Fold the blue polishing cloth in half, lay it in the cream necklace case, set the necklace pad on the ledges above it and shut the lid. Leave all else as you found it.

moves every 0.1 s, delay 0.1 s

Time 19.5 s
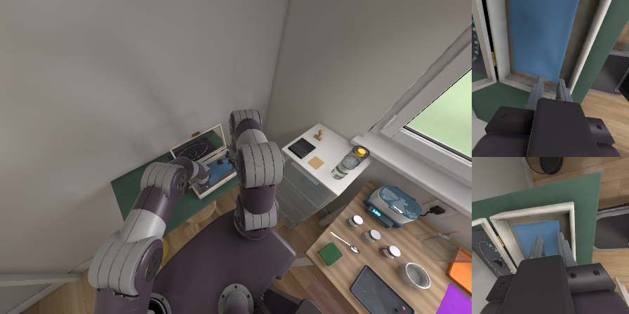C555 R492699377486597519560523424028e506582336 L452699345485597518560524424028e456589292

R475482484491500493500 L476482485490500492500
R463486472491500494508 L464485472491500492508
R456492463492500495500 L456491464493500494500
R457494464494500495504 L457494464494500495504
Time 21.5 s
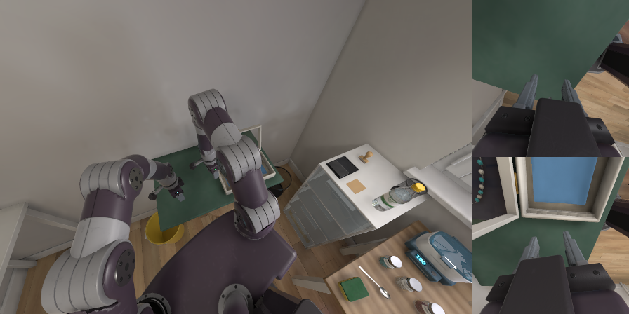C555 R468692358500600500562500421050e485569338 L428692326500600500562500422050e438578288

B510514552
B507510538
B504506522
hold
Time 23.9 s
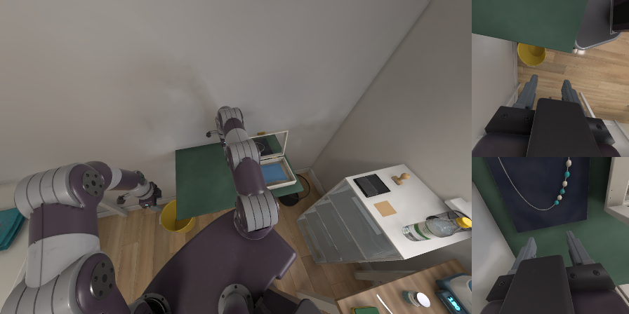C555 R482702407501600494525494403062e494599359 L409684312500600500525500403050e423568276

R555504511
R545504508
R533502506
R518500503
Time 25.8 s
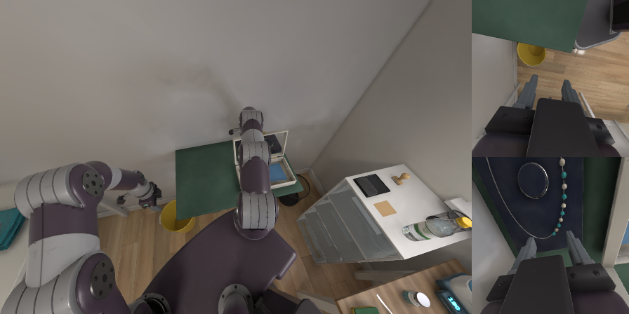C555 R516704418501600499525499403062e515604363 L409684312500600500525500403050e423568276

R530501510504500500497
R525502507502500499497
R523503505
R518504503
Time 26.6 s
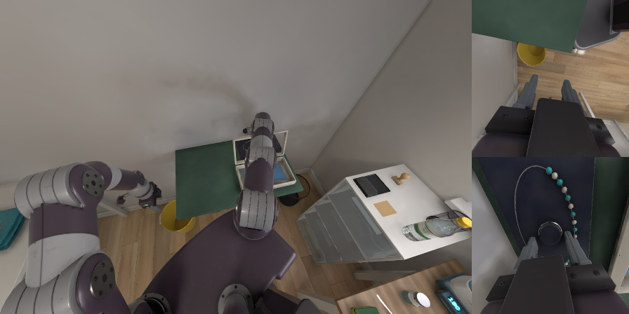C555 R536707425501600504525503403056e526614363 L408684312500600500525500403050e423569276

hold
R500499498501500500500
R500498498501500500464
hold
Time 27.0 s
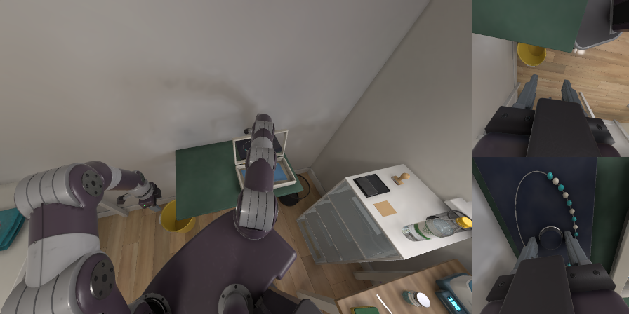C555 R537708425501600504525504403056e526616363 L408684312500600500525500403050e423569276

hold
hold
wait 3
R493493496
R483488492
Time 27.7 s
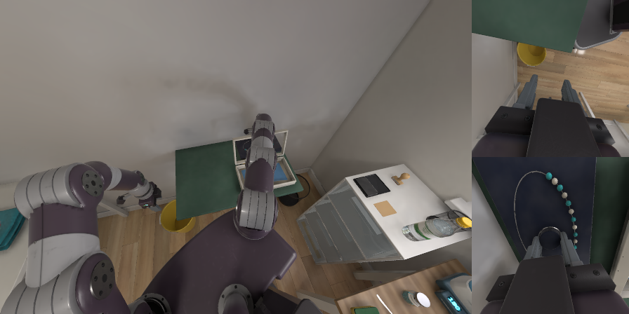C555 R537708425501600505525504403039e527616363 L408684312500600500525500403050e423569276

R469488489
R457493487
R448496486
R446497486
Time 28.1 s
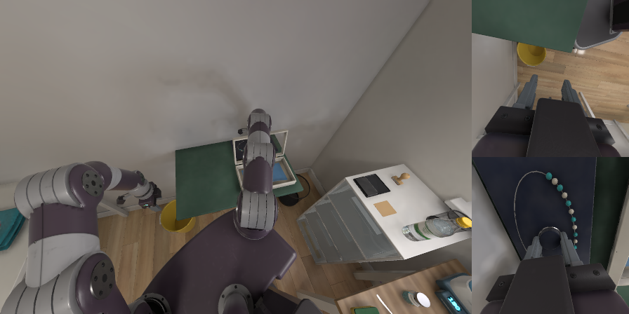C555 R528705422502600505525505403039e520606363 L408684312500600500525500403050e422569276

R444497486
R445496486
R445497485
R445497486
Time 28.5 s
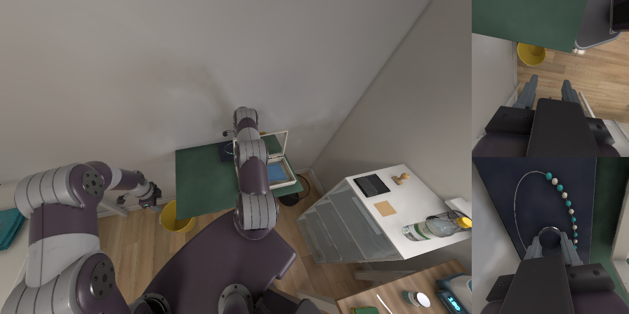C555 R506705417502600505525504403039e506600362 L409684312500600500525500403050e423569276

R444497486
R444497486
R445497486
R446497486
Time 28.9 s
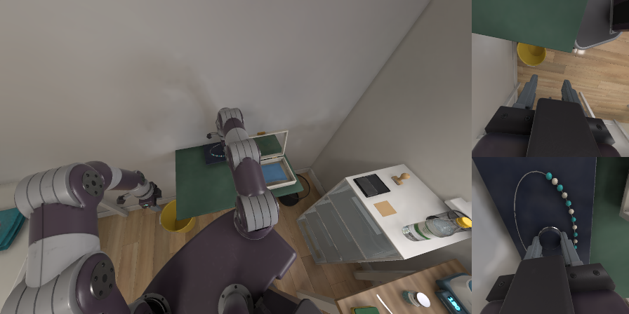C555 R480704410502600505525504403039e493599358 L409684312500600500525500403050e423568276

R446497485
R446496482
R452493473
R462490462
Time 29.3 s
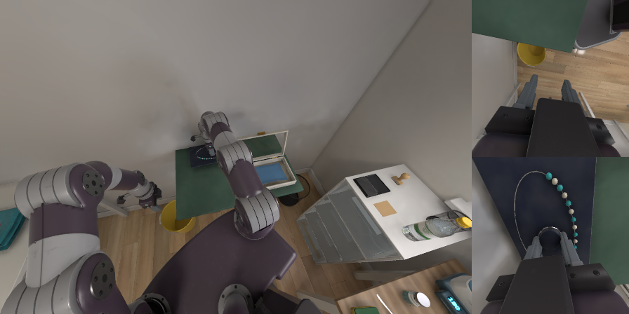C555 R457703404502600504525504403039e480601354 L409684312500600500525500403050e423568276

R480487453497500500500 L500499498
R495485446494500499500
R506485443493500498500
R513486442492501498500
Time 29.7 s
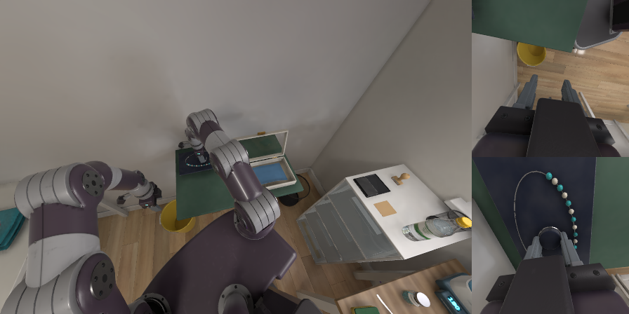C555 R447699386502600502525501403039e473590346 L409684312500600500525500403050e424568276

R516486442490501498500
R516486444490501498500
R520487445491500497500e501475487 Le499501499
R526488449493500498500
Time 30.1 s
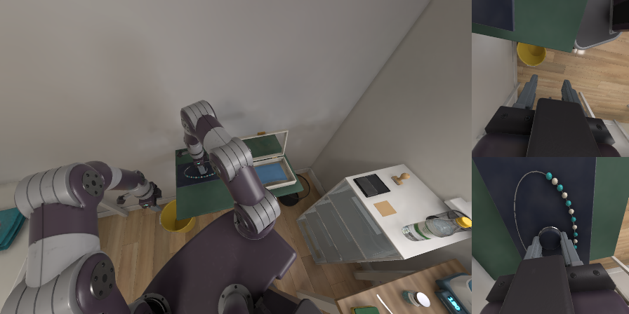C555 R452694366504600492524491403039e473578339 L409684312500600500525500403050e423569277

R537490460495500499500
R548493472
R554496489
R557498501499500499500
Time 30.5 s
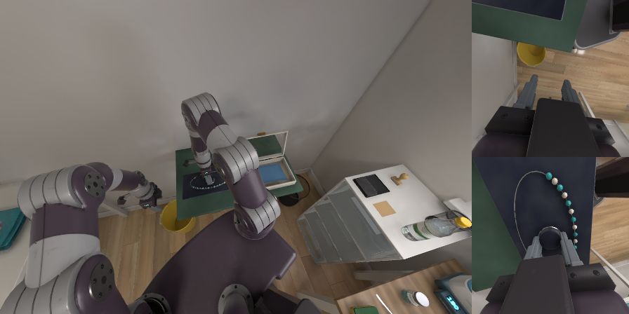C555 R464691348506599484523483404039e478570336 L409685312500600500525500403050e424570277

R557500509
R556500513
R556500514
R555500514
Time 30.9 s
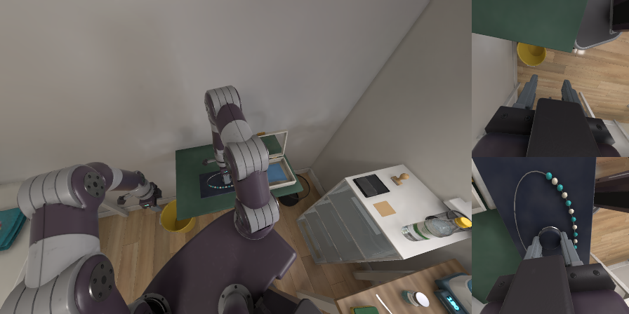C555 R490691350506598483523482404039e493568341 L409685312500600500525500403050e423570276

R557500514
R556499514
R555500513502500500500
R553500512503500501500
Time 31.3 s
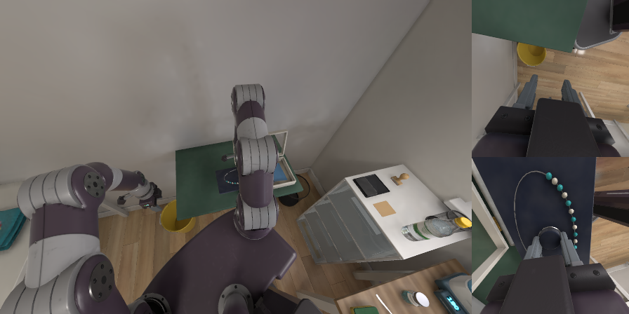C555 R512692357506598483523482404039e510568346 L409685312500600500525500403050e423570276

R550501512505500502500
R546501511507501503500
R539501509507501504500
R530500506506500503500
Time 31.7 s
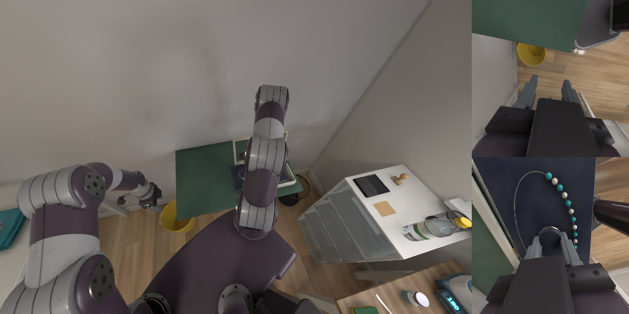C555 R530692361502599488523488404039e527569346 L408685312500600500525500403050e423570276

R518500503
R507499500
hold
hold
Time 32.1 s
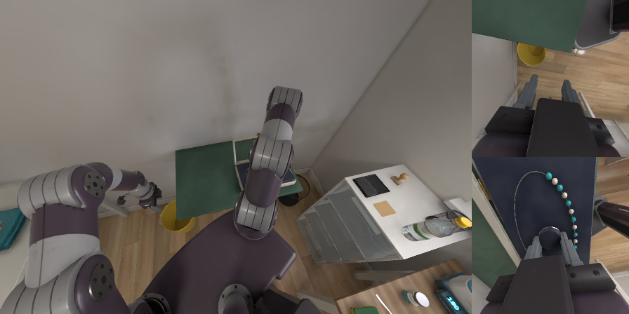C555 R540693364499600495523495403039e533570345 L408685312500600500525500403050e422570276

R501503500
R502508501501500501500
R503511501
R503509502
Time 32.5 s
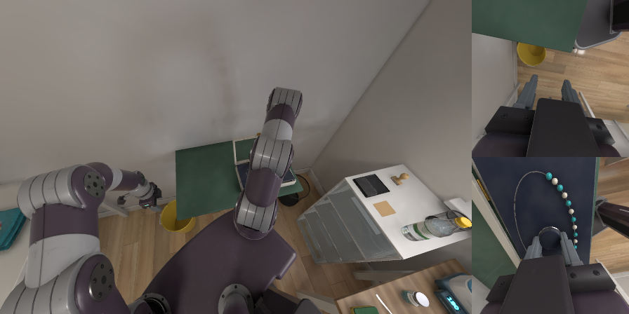C555 R541695365498600495524495403039e534572346 L408685312500600500525500403050e423570276

R502506502
R502503502501500499500
R502501503
R502501502501500499500
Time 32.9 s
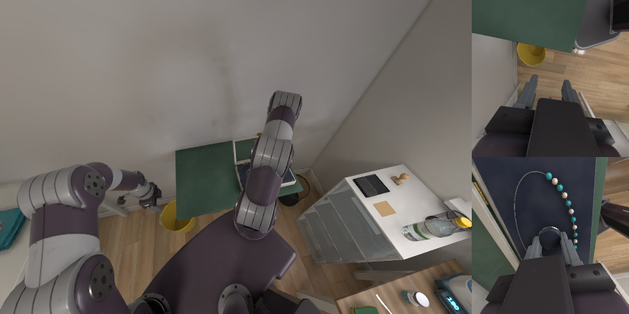C555 R542698366498600496524496403039e535575347 L408685312500600500525500403050e423570276

R501503500503500499500
R500505498505500499500
R500505498505500499500
R500506498505500498500
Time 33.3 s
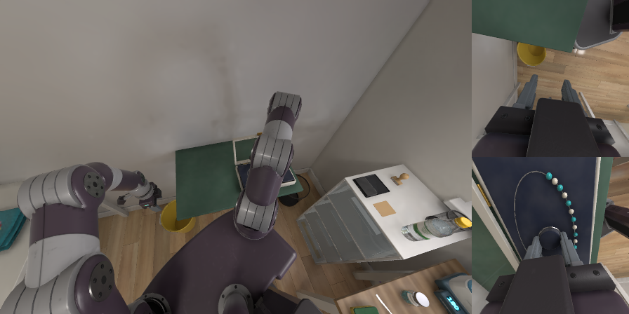C555 R542700367500600499524500403039e535576347 L408685312500600500525500403050e423570276

R499505498
R499504497502500500500
R499502498
R500501498501500500500
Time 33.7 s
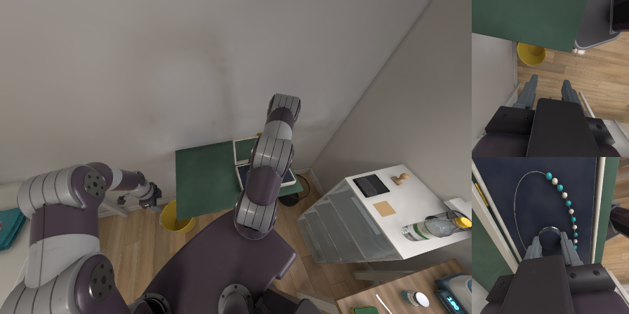C555 R542703366501600504524504403039e535578348 L408685312500600500525500403050e423570276

hold
hold
R500499499500500500506
hold
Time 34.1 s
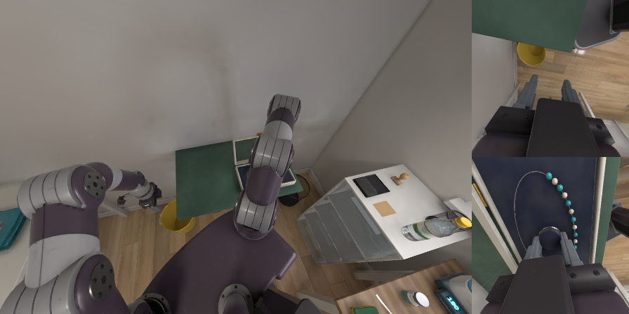C555 R542703366501600505524504403039e536578348 L408685312500600500525500403050e423570276

R499498499500500500517
R499495499
R500490499
R502477500498499501500
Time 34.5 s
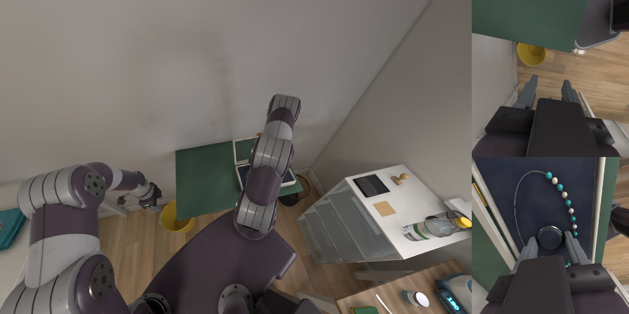C555 R542703366501600504524504403056e535577348 L408685312500600500525500403050e423570276

R503464503497499502500
R501453509499500502500
R498449514503500501503
R496446517505500501500
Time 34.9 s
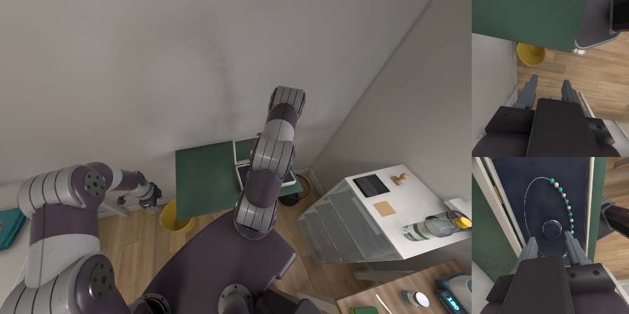C555 R542690368499600503524503403056e534567342 L408685312500600500525500403050e423570276

R496446518506500502500
R496446519506500502500
R495447521506500502500
R493454527505500502500
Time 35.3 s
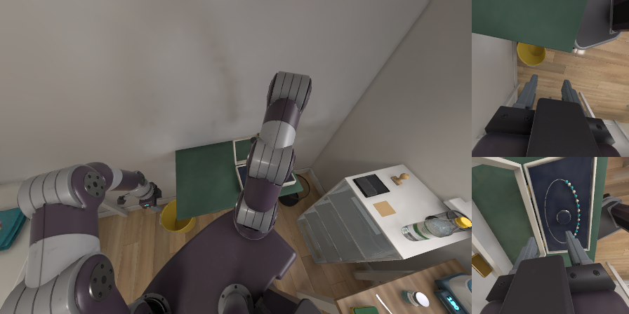C555 R541668376498599511524511404059e530553332 L408685312500600500525500403050e423570276

R492462534504500501500
R491475539504500501500
R490486541
R491495535502500501500
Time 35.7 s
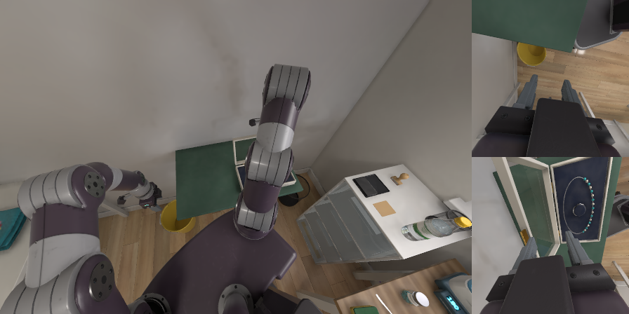C555 R537652389496598517524518405059e526549330 L408685312500600500525500403050e423570277

R493499527
R496500514
R499499504
hold
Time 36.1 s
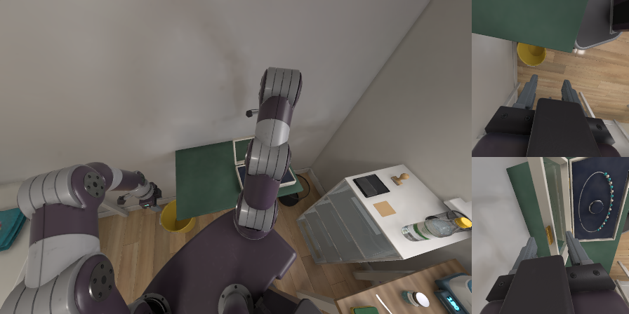C555 R534651400495598518524519405059e525553335 L408685312500600500525500403050e423570276

R500499498501500500500
R500499499
R500500499e500505499
R499506500
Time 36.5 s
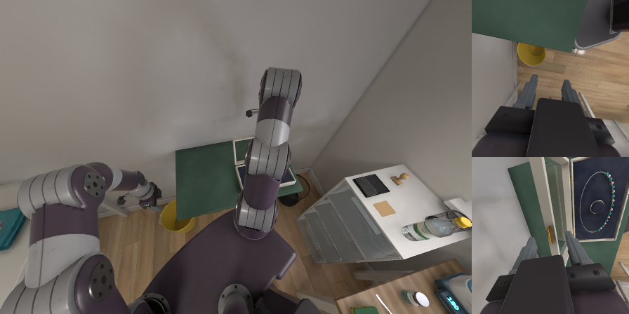C555 R534651401495598519524520405059e525553336 L408685312500600500525500403050e423570276

R498514500498500500500
R498522500497500499500
R499528499496500499500
R500528498496500499500
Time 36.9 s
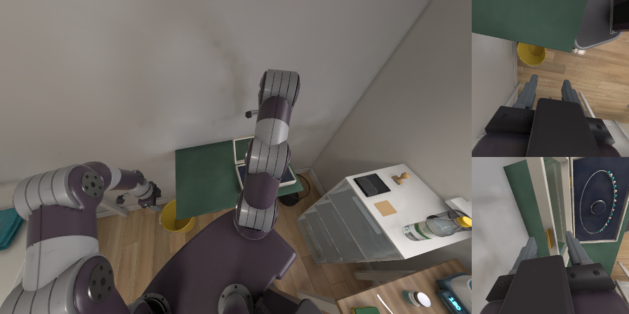C555 R534656402496599517524517404059e525556339 L408684312500600500525500403050e423568276

R500522495498500499497
R501510490501500500500
R503499483503500501500
R505493477505500501500
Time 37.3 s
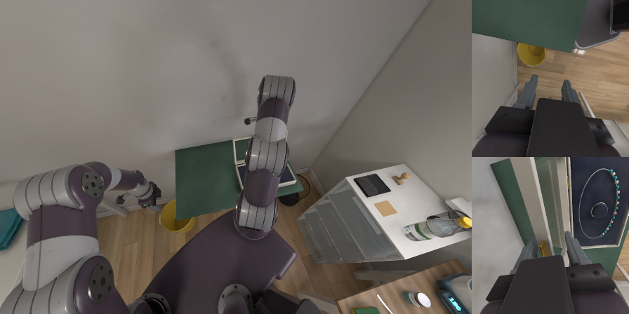C555 R534665400497599513524513404056e526561342 L408684312500600500525500403050e423569275

R506493472505500501495
R507496470506500501500
R507498468508500502500
R508502465509500503500
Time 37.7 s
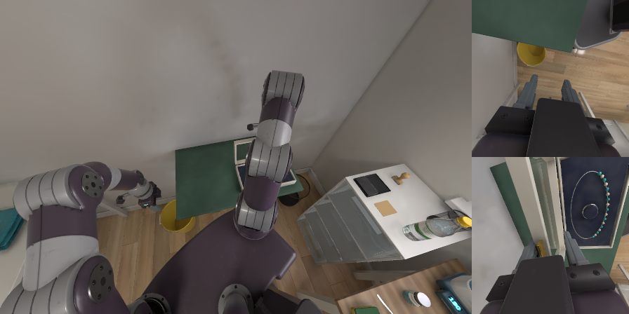C555 R536663390495598521524522405052e528554334 L408684312500600500525500403050e423569276

R509505462508500502508
R509509461508500502500
R508512463508500502513
R508516465508500502500
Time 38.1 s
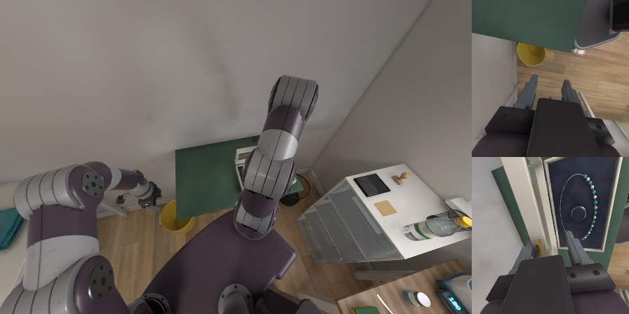C555 R539664378492594533523534409060e530552321 L408684312500600500525500403050e423569276

R507518466508500502514e500521469 Le500500501
R505522471507500502500
R505523475506500501504e505519487 Le500500501
R504525477504500501500
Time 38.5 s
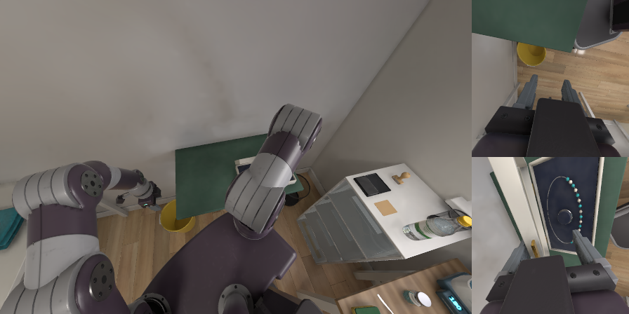C555 R543671363488588546521548415086e530560307 L408683312500600500525500403050e423568276

R504528478e515519503
R503528483501500500500e514519505 Le500500501
R502527487501500500500e513520505 Le500500502
R501524491e511520505 Le500500502
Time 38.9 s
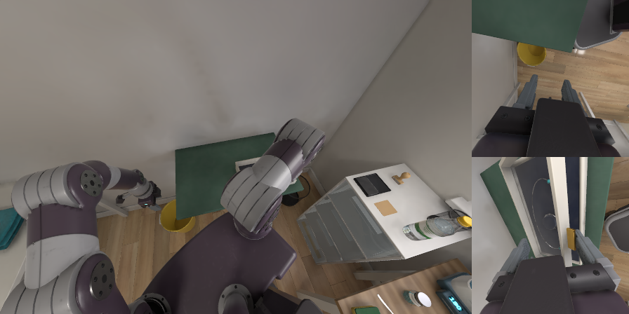C555 R545682355487586550521551417090e535569307 L408683312500600500525500403050e423568277

R501521493e511517507 Le500499502
R501517495
R500513496
R500508498e505507504
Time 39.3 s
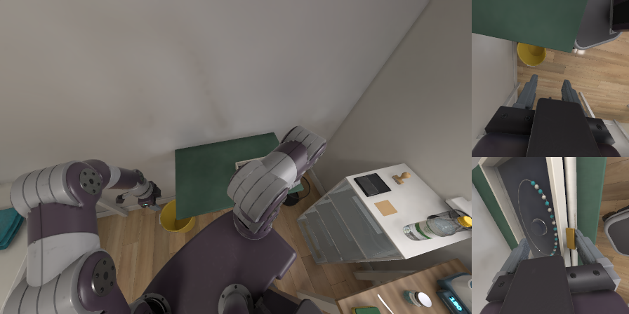C555 R546691353487585550521552417090e540576309 L408683312500600500525500403050e423567277

R500506498e506504506
R500503499e505503505
R500502499e503502503
R499501499e503501503
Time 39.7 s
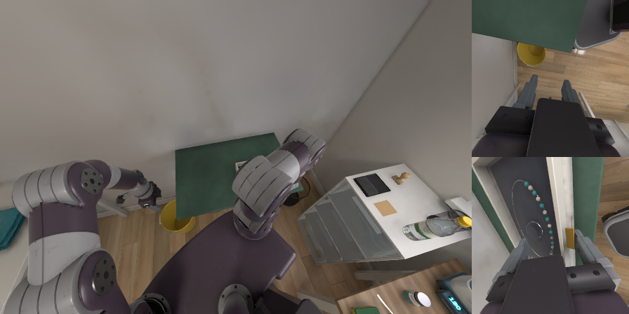C555 R546696352487586550521552417091e542579311 L408684312500600500525500403050e422568277

R499502499e503502503
Re503501503
R500501499
R500501499
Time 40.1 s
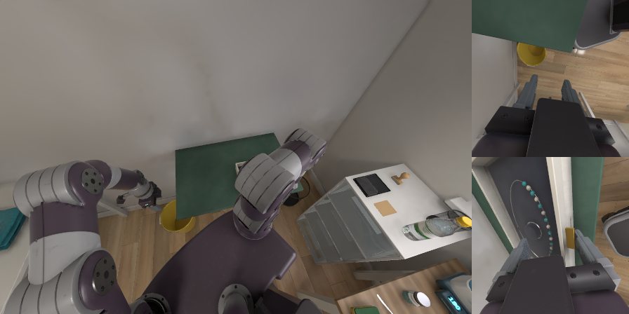C555 R546698352488586550521552417091e543580313 L408684312500600500525500403050e422568278

R499502499
R499502498
R500501498
R500501499
